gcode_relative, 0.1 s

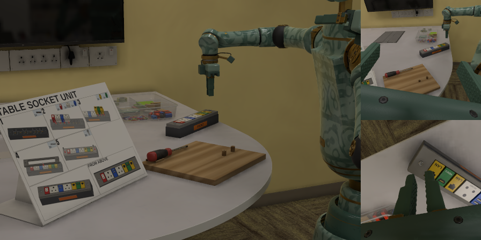R 482 -528 123, -2 -1 -100, -23 97 0, 13. L 221 306 445, 53 -85 -7, -82 -48 -30, 110. Base. Camera 608 1715 545, 0 -97 -23, -100 0 0

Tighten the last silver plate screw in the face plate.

G4 P0
